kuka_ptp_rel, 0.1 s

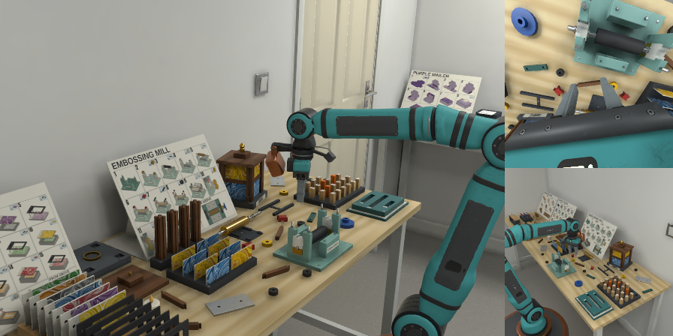R joints 3 -20 117 0 83 -19, 454 -25 146, 0 -1 -100, -26 96 0, 42. Base. Camera -58 1508 756, 38 -87 -31, -91 -41 2

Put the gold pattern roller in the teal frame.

PTP_REL {A1 -0.43, A2 2.18, A3 -0.97, A4 0.35, A5 -1.47, A6 -6.38}
